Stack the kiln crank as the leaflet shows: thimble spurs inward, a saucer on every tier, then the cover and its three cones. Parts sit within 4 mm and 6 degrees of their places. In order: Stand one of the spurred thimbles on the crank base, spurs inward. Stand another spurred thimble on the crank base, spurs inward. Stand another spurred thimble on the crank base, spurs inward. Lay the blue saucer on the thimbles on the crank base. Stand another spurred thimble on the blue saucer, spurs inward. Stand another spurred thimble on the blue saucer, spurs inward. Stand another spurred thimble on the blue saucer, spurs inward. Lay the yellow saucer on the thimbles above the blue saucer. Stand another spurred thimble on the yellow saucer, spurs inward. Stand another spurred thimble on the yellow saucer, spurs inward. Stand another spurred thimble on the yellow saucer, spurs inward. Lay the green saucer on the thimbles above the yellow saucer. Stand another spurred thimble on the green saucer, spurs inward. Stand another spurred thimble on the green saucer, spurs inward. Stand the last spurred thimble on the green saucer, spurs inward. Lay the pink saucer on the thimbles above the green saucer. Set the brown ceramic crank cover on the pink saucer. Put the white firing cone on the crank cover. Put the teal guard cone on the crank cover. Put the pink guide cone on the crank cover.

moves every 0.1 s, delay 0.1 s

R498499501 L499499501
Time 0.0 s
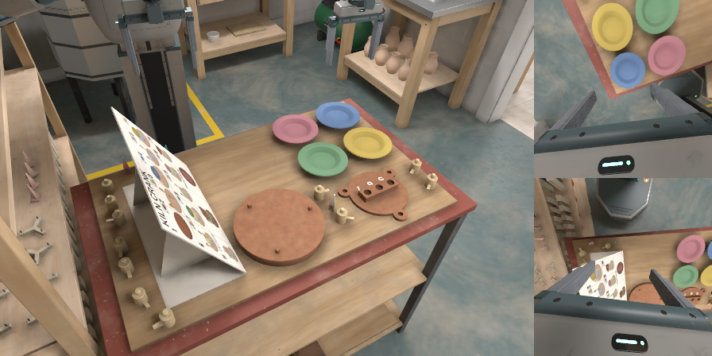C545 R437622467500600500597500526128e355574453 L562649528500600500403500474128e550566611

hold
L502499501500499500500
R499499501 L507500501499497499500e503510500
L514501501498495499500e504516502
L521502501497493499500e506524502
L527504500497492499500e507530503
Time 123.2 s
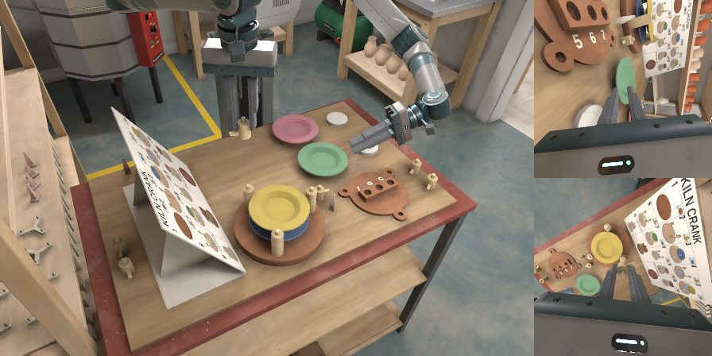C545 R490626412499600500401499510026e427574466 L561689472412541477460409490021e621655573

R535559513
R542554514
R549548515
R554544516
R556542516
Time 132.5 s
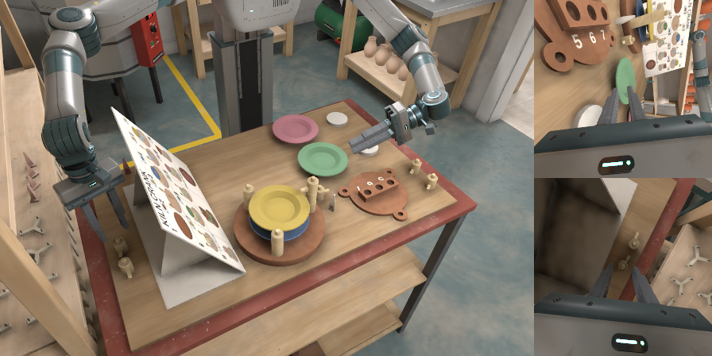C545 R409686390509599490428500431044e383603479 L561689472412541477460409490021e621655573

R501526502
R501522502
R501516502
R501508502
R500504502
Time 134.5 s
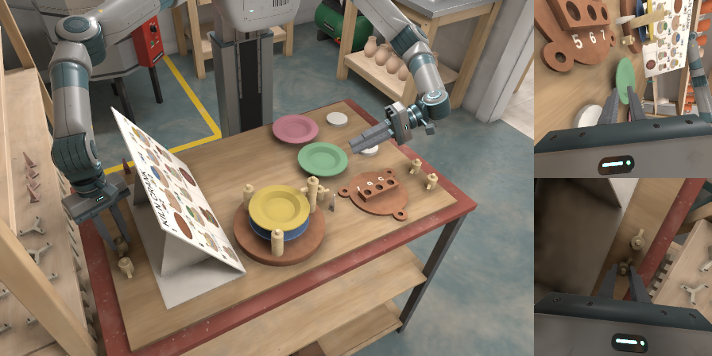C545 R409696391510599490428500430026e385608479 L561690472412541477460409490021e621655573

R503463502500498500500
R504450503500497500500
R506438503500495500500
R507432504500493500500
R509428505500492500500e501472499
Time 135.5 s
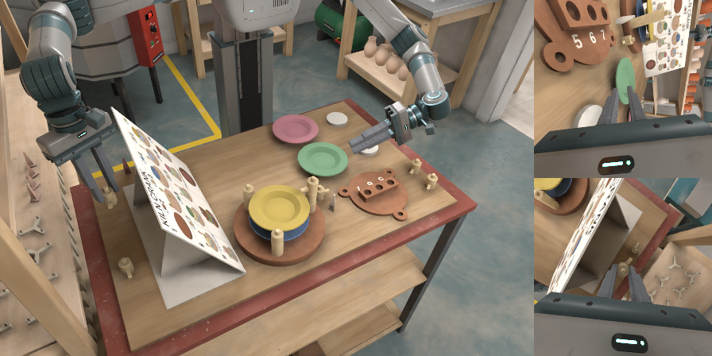C545 R414648392511599491441500420026e382589480 L561689472412541477460409490021e621655573

R509426505501492500500
R510427506501492500500
R514431507500492500500
R519439510500492501500
R534456515500492501500
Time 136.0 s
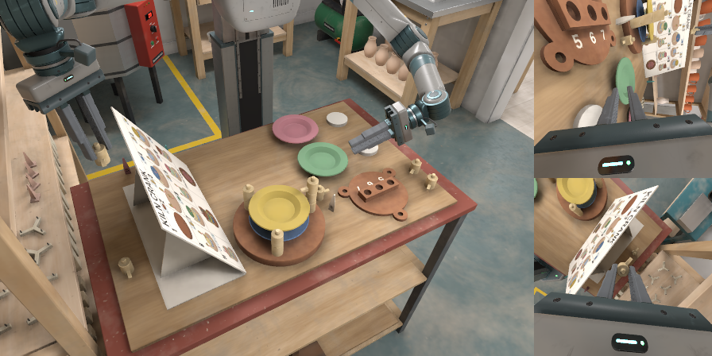C545 R419620394513599493450500413026e388577479 L561690472412541477460409490021e621655573

R548474520500491500500
R560488525500491500500
R565495527500491500500
R568497528500492500500
R569498529501492499500e519496491
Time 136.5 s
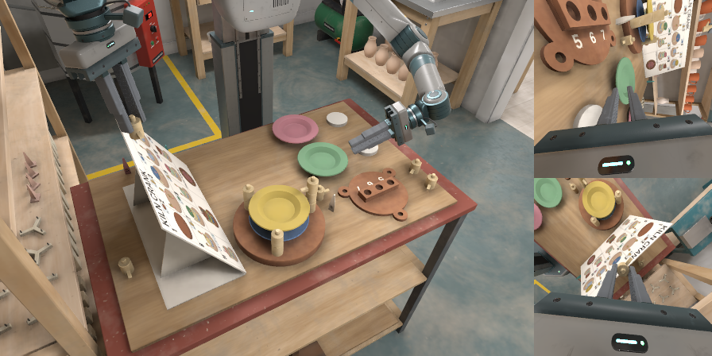C545 R440614403512599494461499408026e392575477 L561689472412541477460409490021e621655573

R570499529501492499500e523494490
R568499529501491499500
R566502528500491499500
R561508526500491499500
R548525520500492499500
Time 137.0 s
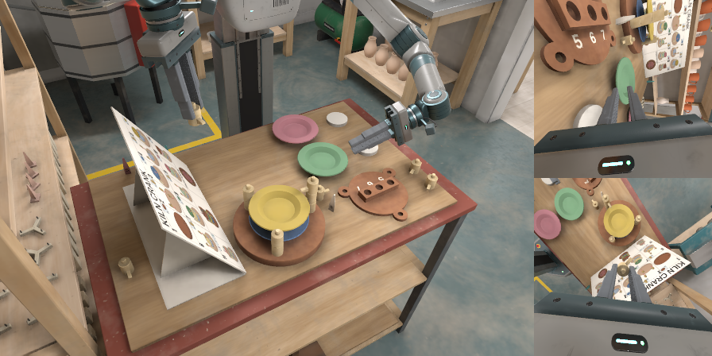C545 R467615413513599496472500404026e400573474 L561690472412541477460409490021e621655573

R534543515500492499500
R522559510500492500500
R516566508500492500500
R513569507500492499500
R513569507500491499500e504529494
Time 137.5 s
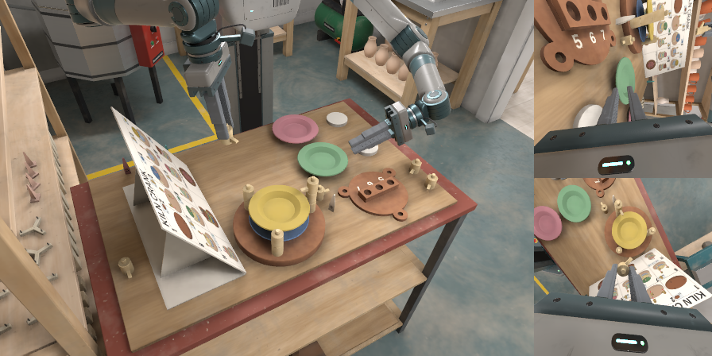C545 R478637417513599497483500401026e402583471 L561689472412541477460409490021e621655573

R512569508500491499500
R512566507500492500500
R509551506500494500500
R507534505500496500500
R504518503
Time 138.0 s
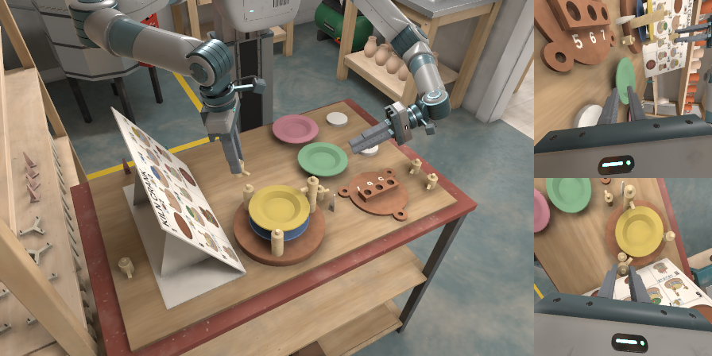C545 R482661419514599500493500400026e403593470 L561690472412541477460409490021e621655573

R502509502
R501504502
R501502502
hold
hold
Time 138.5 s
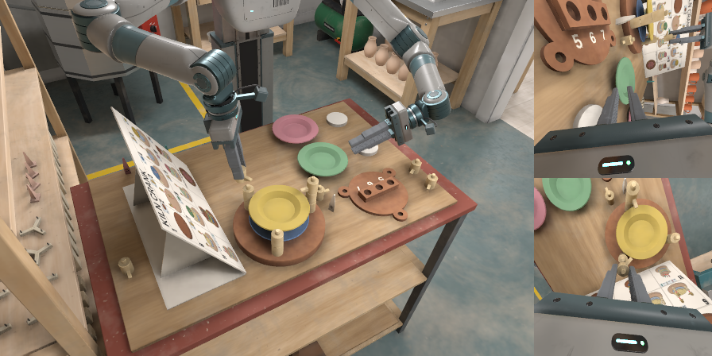C545 R483664420514599499494500400026e403594469 L561689472412541477460409490021e621655573

R500499501
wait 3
R505502501499499500500
R509505501
R512508502
R512509502
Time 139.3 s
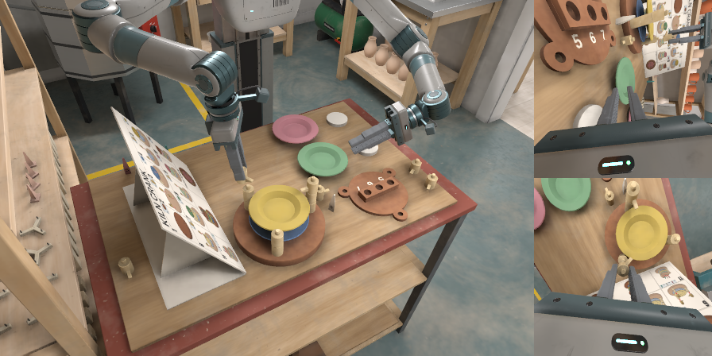C545 R484665419514599499494500400026e405595469 L561689472412541477460409490021e621655573

R509508502
R505507502
R502507502
R500508502
R500509501
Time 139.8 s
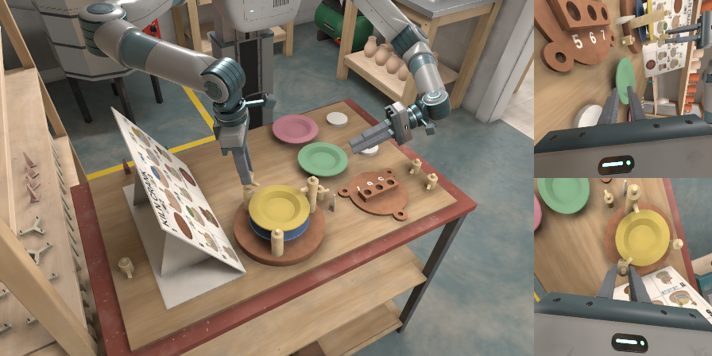C545 R487669420514599499494500400026e406596468 L561689472412541477460409490021e621655573

R500508501
R500505501
hold
hold
hold
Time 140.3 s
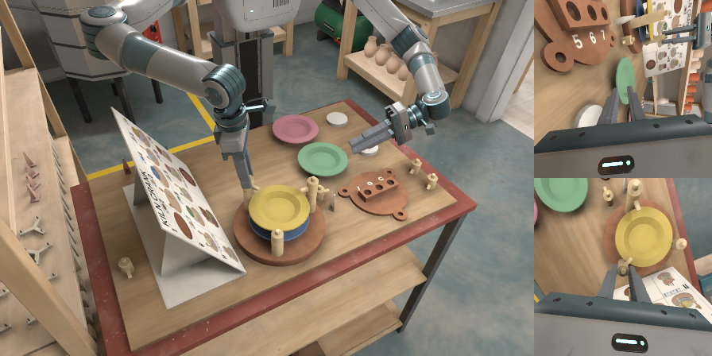C545 R487671420514599499495499400026e407597468 L561689472412541477460409490021e621655573

hold
R500500501500500500518
hold
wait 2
R500494502
R500485502
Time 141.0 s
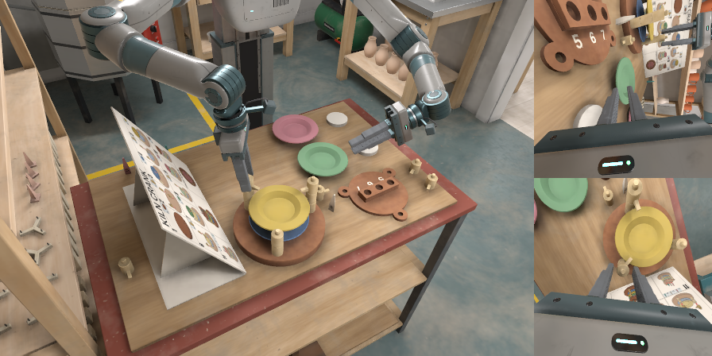C545 R487672420514599499495500400044e407598468 L561689472412541477460409490021e621655573

R504474503500498501500
R512465506500495502500
R524460510500490505500e530478492
R536460514500485508500e546476489
R548466517499481510500e559477488
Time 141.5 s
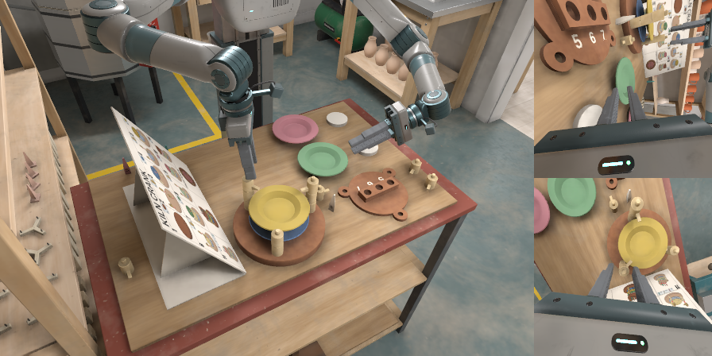C545 R492659422510599500504500400044e413591466 L561689472412541477460409490021e621655573

R556476519499479510500e568480489
R560487521498478511500e572486492
R562494521497478511500
R558505520496478510500
R551518517496478510500
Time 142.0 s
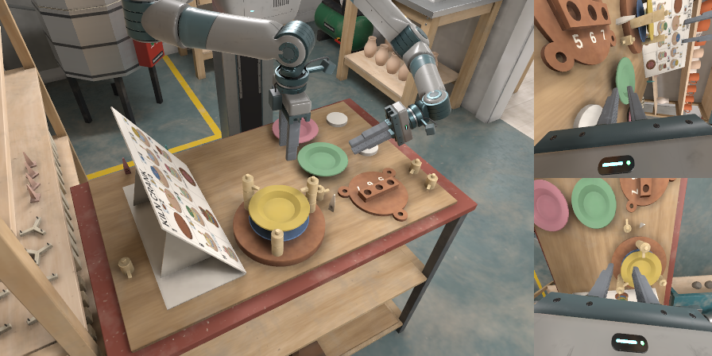C545 R516654429495600498533500406044e440585464 L561690472412541477460409490021e621655573

R541535514496478510500
R533549511495478509500
R528558508494478509500
R525561507494479508500
R520553506494482507500
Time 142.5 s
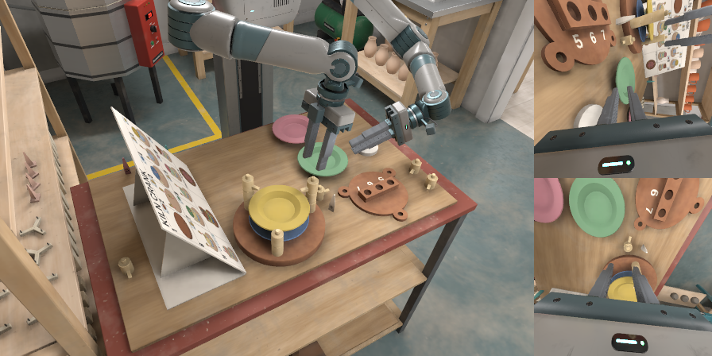C545 R530673433484598488560500420044e460593465 L561690472412541477460409490021e621655573

R514538505495487504500
R509522503497491502500
R504512502498495501500
R502506501
hold
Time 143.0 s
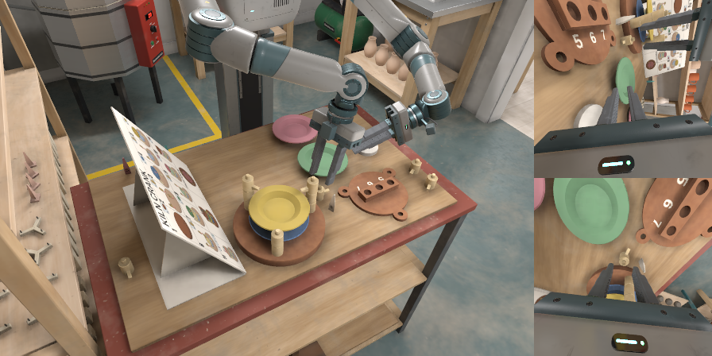C545 R534683434482597482570500428044e466599466 L561689472412541477460409490021e621655573

R500501501500499500500
hold
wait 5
R498500501
hold
hold
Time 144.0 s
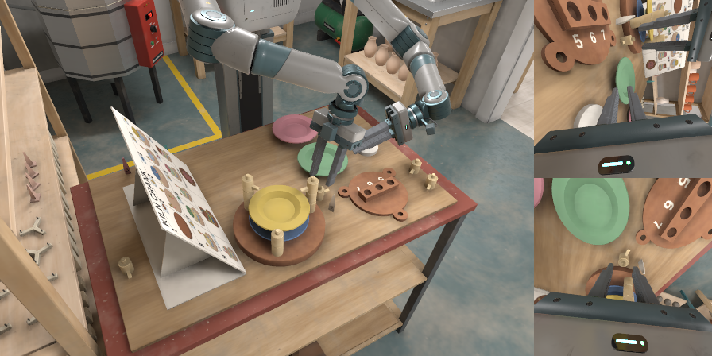C545 R534684434482597482570500429044e466599466 L561689472412541477461409490021e621655573

hold
R498508499
R497517498500501500500
R497525498
R498526499
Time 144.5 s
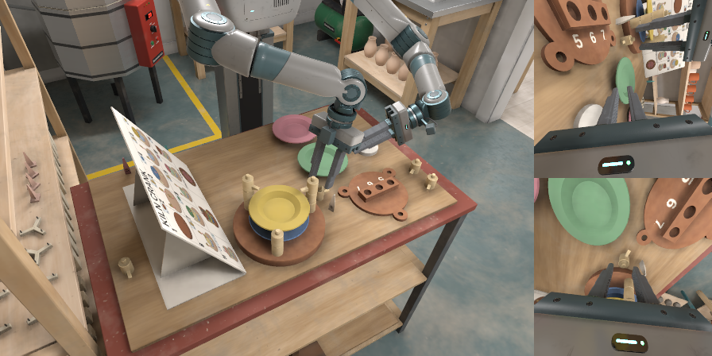C545 R534689434481597482570500428044e466602466 L561689472412541477461409490021e621655573

R499522500
R499516501
R499510501
hold
R499502501
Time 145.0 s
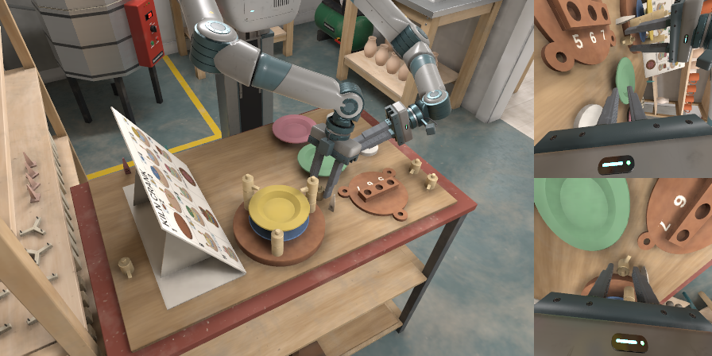C545 R534695433481597482570500428044e467606466 L561689472412541477461409490021e621655573

hold
R499500501500500500460
R499499501500500500460
R499500501500500500473
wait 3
R499492501
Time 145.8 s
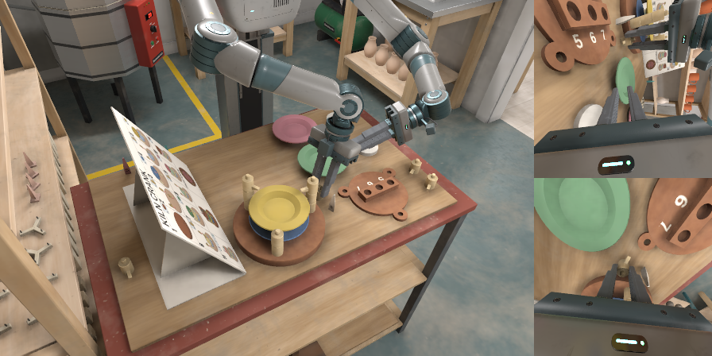C545 R534696433481597482570500428026e467606466 L561689472412541477461409490021e621655573

R499482500
R498466499500497500500
R497453497500493500500
R496441495500489500500
R495435493500485500500
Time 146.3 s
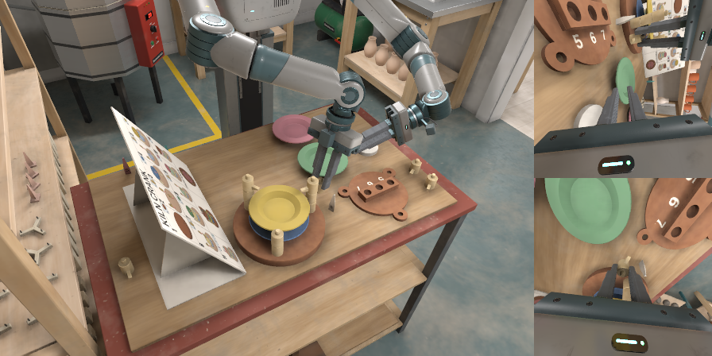C545 R533683432483597481574500432026e464598465 L561689472412541477461409490021e621655573

R495431492500483500500
R494429491500482500500
R494429491500481500500e487461501
R493431489500481500500e488463502
R489442481500481500500e486471502
